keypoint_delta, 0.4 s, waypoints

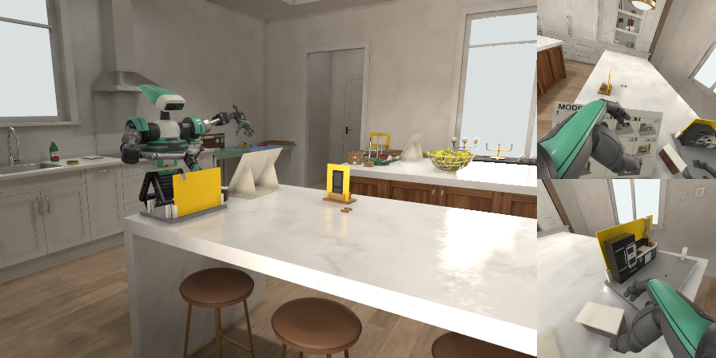R -350 413 2071, 68 72 -11, -17 0 -99, 72, tips 15 3 124, 24 91 125, 6 90 125, -10 40 66, -21 39 60. L -163 161 2354, -27 65 -71, -93 0 36, 64, tips 15 -7 124, 24 -86 125, 6 -86 125, -10 -40 66, -22 -40 59. Base. Camera 519, 0 19 98, 100 0 0

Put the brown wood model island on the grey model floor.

R542544493500501506500501497t500501500i500500500m500500500r500500500l500500500 L500500500496500501504500498t500500500i500500500m500500500r500500500l500500499 B500500500
